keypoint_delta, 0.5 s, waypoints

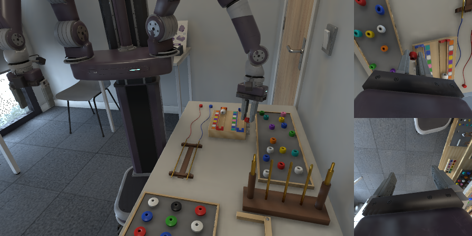R -534 316 739, 0 100 0, 100 0 -3, 94. L 230 427 729, -12 98 -16, -79 1 61, 21. Base. Camera 519, -4 49 87, 100 8 0

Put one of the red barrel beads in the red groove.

R500500501500500499500500499 L459514639474465407476466428 B500500500
